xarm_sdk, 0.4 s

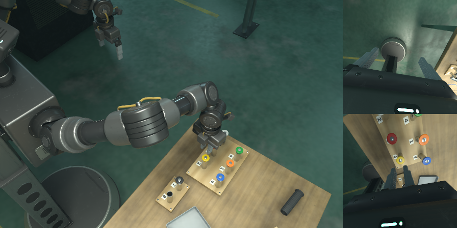R 437 -582 162, -1 0 -100, 0 -100 0, 20. L 456 -33 287, 0 0 -100, 0 -100 0, 110. Camera -73 -904 1127, 44 43 -79, 70 -71 0
right.set_servo_cartesian([437.1, -581.6, 162.3, -179.7, 0.4, 0.1])
right.set_gripper_position(153)
left.set_servo_cartesian([456.2, -32.7, 287.2, -180.0, 0.0, 0.1])
left.set_gripper_position(850)

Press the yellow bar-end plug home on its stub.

right.set_servo_cartesian([438.7, -584.6, 129.9, -179.9, 0.1, 0.1])
left.set_servo_cartesian([456.2, -32.6, 287.2, -180.0, 0.1, 0.1])
